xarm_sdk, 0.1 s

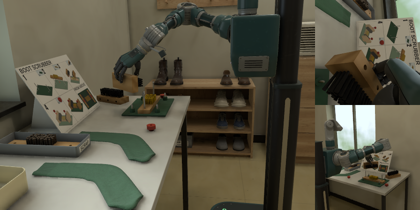R 558 -41 924, 35 -32 -88, 64 77 -2, 60, tips 15 7 125, 21 82 125, 4 82 125, -13 81 121, -27 78 109. Base. Camera 122 1235 1176, 22 -94 -27, -97 -22 -5
arm.set_servo_cartesian([558.2, -40.9, 923.6, -178.4, 28.3, 141.2])
arm.set_gripper_position(532)
arm.move_thumb(15.5, 6.7, 124.5)
arm.move_index(21.3, 81.7, 125.4)
arm.move_middle(3.6, 81.8, 125.5)
arm.move_ring(-12.6, 81.4, 121.4)
arm.move_little(-27.2, 78.2, 109.2)
base.move(0.0, 0.0, 0.0)

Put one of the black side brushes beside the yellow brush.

arm.set_servo_cartesian([529.0, -39.5, 927.0, -178.3, 27.7, 157.8])
arm.set_gripper_position(399)
arm.move_thumb(14.5, 43.7, 117.5)
arm.move_index(20.8, 61.1, 122.2)
arm.move_middle(3.8, 71.4, 123.8)
arm.move_ring(-12.4, 76.0, 120.7)
arm.move_little(-27.2, 78.0, 109.2)
